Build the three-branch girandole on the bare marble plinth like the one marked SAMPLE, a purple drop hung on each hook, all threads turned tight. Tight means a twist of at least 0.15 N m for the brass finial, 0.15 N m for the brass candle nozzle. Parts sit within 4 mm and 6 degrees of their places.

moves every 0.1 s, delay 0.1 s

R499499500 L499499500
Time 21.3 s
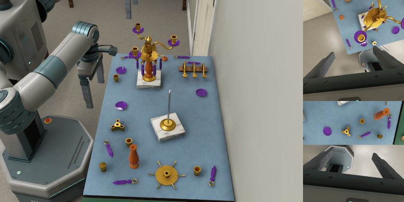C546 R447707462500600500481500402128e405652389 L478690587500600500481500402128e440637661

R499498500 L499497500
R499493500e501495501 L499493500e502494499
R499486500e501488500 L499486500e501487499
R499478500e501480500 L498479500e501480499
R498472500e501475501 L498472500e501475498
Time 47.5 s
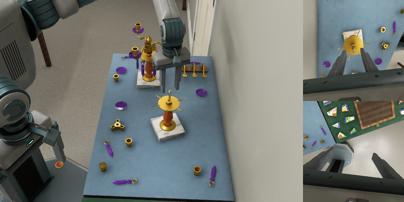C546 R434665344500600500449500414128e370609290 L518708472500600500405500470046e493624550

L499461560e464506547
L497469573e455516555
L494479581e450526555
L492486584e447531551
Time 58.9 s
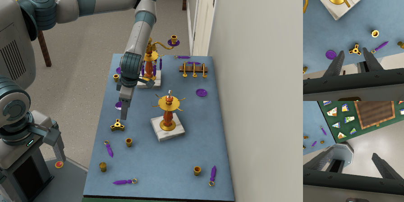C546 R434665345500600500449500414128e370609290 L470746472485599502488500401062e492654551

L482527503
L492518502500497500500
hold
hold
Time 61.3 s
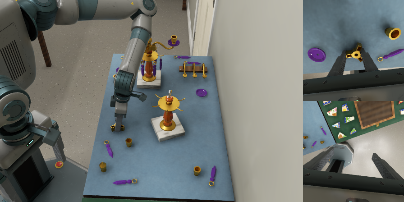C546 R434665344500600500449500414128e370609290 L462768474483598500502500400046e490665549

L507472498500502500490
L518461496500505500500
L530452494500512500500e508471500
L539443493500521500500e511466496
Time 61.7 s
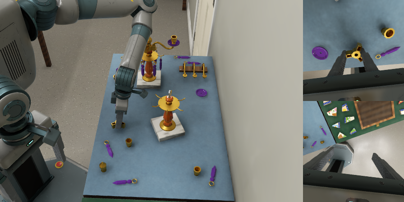C546 R434665345500600500449500414128e370609290 L464761474483598500500500400046e490662550

L543437495500529500500e511463496
L542432498500534500500e509464496
L541430501500537500500e507465497
L541429503500539500500e506467496
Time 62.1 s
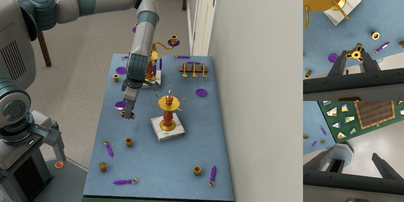C546 R434665344500600500449500414128e370609290 L478742472483598505472500404046e493650550

L543430503500540500500e507468492
L546432503501541499500
L551438501501540499500
L557445500501538499500
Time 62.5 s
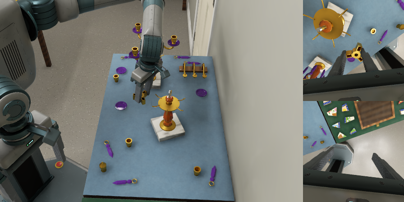C546 R434665345500600500449500414128e370610290 L492720473487599511433499426046e495639549

L559458498500533500500
L556473497500527500500
L546489497500520499500
L531504497500513499500
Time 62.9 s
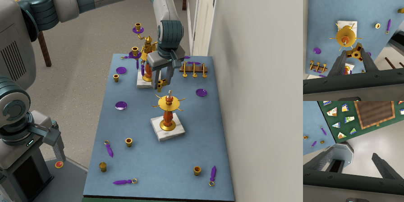C546 R434665344500600500449500414128e370610290 L511704472492598515410499457046e497634545

L516510498500508499500
hold
L501504500500501499500
L499500500
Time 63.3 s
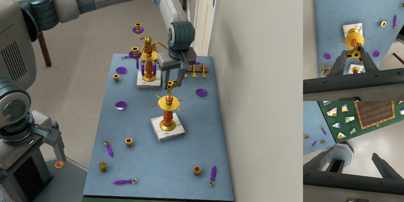C546 R434665344500600500449500414128e370610290 L520706471494599516405499468046e499634542

hold
hold
L499502500500501500500
L498506500
L498510500e502501496
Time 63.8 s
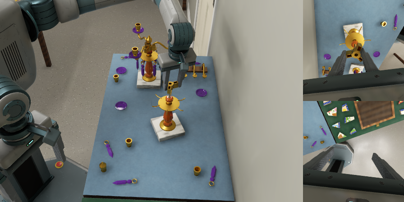C546 R434665344500600500449500414128e370610290 L520707471495599516405500468046e499635542

L498513500500501499500
L499518500
L498523500
L499523500500500500500
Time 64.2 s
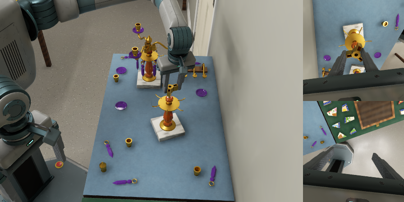C546 R434665344500600500449500414128e370609290 L520711471495599516405500470046e499636542

L498519499
L498511500
L498504499
hold
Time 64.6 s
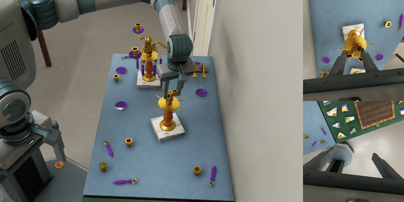C546 R434665345500600500449500414128e370609290 L520718471495599517405500470046e499639541

hold
L498499500500500500512
hold
hold
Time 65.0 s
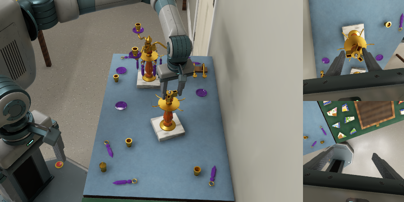C546 R434665345500600500449500414128e370609290 L520719471495599516405501470058e499639541

L499499500
L499497500
L499487500
L499475500
L496467498
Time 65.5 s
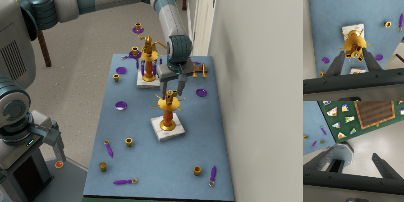C546 R434665344500600500449500414128e370609290 L519718471495599516405500470058e499638541

L491466494
L477472484
Re501501500 L463481473e510490480
L449497463
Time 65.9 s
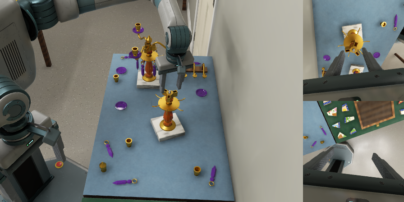C546 R434665345500600500449500414128e370609290 L517708469495599516405501469058e499635541

L441511457
L438525455499496500500
L438534455497491500500
L439539455496486499500e514525454
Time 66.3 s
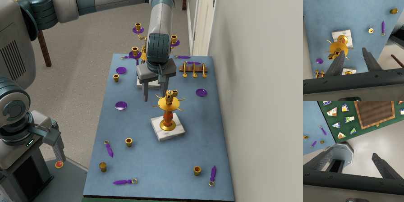C546 R434665344500600500449500414128e370609290 L500709456496599516405501469058e504635530

L439540454494483499500e512526453
L439538452494481498500
L439536451493480498500
L440535450494479497500
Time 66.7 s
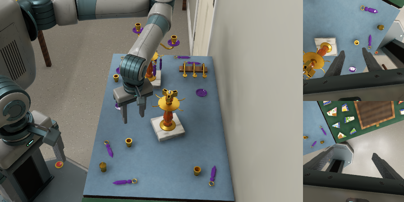C546 R434665344500600500449500414128e370609290 L480723442496599511412501453058e508643514

L442536451494479497500
L446542454494481497500
L453548460495483497500
L466550472496486497500
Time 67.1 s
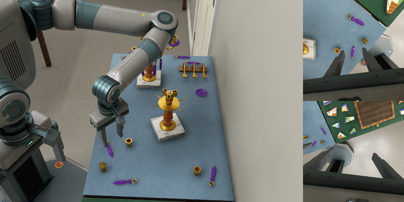C546 R434665344500600500449500414128e370609290 L461735425498600504425501434058e509657493

L479545484497490498500e488538480
L490531494e492524494
Le497510500
hold
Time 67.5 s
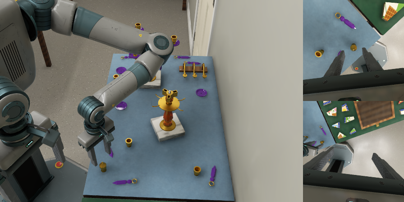C546 R434665344500600500449500414128e370609290 L452750418500600501434501425058e504671483

hold
hold
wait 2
L500499502
hold
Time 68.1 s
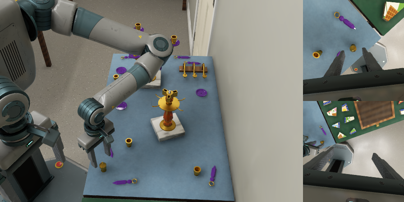C546 R434665344500600500449500414128e370609290 L452751418500600500435500424058e504671483

L500500502
hold
hold
L500510501500499500484
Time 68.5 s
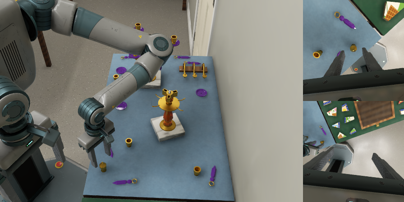C546 R434665344500600500449500414128e370609290 L452752418500600500435500424058e504671483

L501521501
L501530501500498500500
L500532501
L499528501
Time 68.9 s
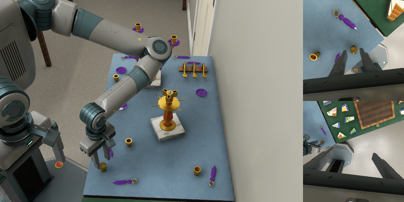C546 R434665344500600500449500414128e370609290 L452758418500600501436500423042e503675484

L499521501
L500513501
hold
hold
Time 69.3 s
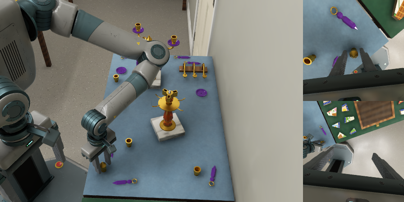C546 R434665344500600500449500414128e370609290 L452765418500600501436500423042e501680485

hold
hold
L499499501499500500477
hold
hold
